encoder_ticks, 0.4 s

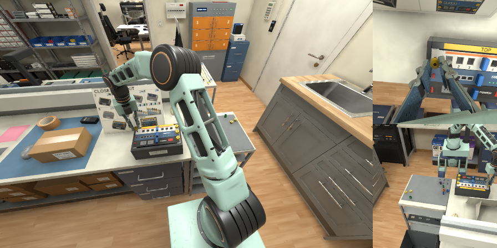R joints -14 43 27 77 -20 64 -153, 530 306 155, 0 1 -100, 29 -96 -1, 18. Torso joints 399. Base. Camera -1 118 676, 67 -14 -72, -21 -98 0
1884,2540,2360,2924,1822,2781,310,18,399,0,0,2048

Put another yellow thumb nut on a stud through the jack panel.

1890,2543,2377,2928,1799,2785,237,0,399,0,0,2048
